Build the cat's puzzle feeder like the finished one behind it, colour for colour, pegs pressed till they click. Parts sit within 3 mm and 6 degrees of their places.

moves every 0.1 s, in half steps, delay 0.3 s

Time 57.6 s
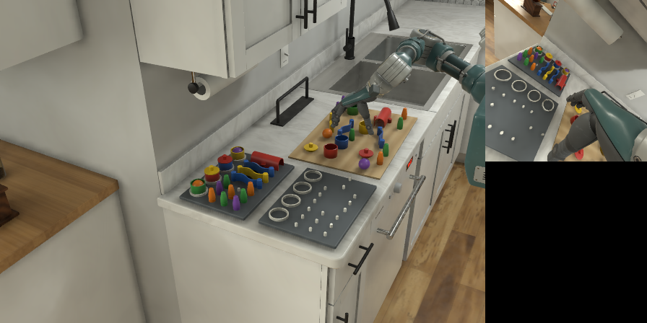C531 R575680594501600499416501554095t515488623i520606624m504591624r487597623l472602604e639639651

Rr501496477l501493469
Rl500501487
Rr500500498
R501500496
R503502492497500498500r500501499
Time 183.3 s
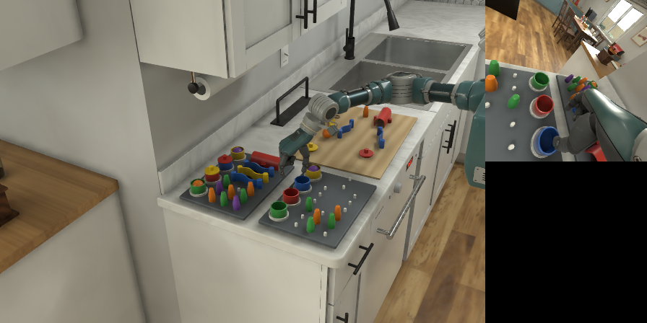C531 R532715594500600500406500465037t515511624i515583625m507544574r490541565l478539559e627670643

R544500594500496500500e561498538
R544500594501496498500e562496533
R544498594501496498500e558498528
R544500594501496498500e555502523
R544500594500496500500e550504520
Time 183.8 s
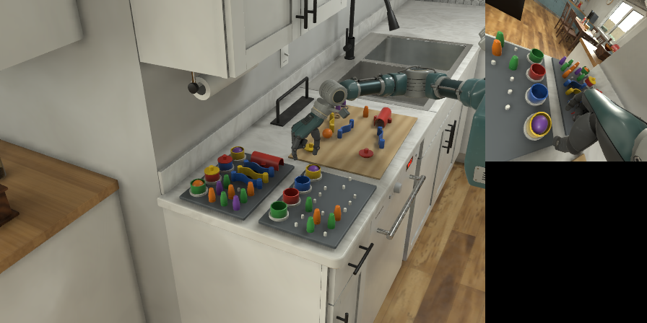C531 R544715621499600500408499462037t515511624i515583625m507544574r490541566l478539559e644671654

R544500594500496500500e549502517
R546500595500496500500e546500515
R544498594501496498500e536498511
R544500594501496498500e529500508
R544500594500496500500e524498507
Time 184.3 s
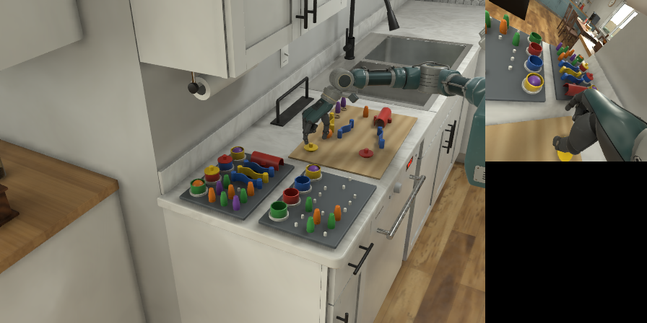C531 R556715647499600500409499458037t515511624i515583625m507544574r490541566l478539559e659671660

R544502594500496500500
R541502589502496501500
R534506570
R525510549501498498500
R513506524
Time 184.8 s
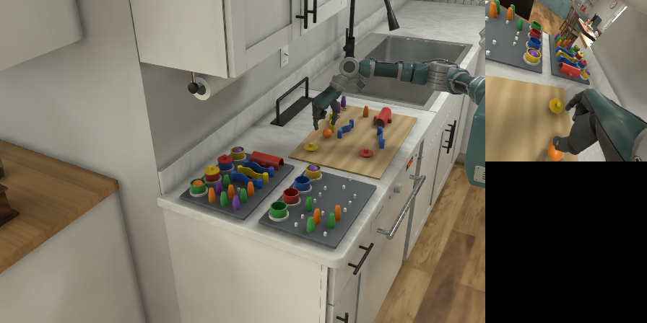C531 R568716673499600500411499455037t515511624i515583625m507544574r490541566l478539559e666671662

R505502503
hold
hold
hold
hold
